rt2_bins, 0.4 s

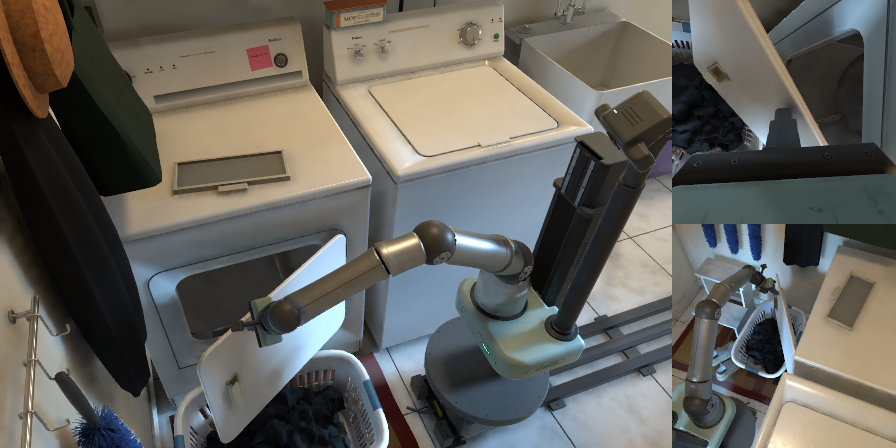R 752 -54 723, 30 -56 -77, 1 -81 59, 0. Base. Camera 805 782 1851, -23 -69 -69, -95 32 0

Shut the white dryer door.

0 146 77 127 112 117 138 254 128 128 128
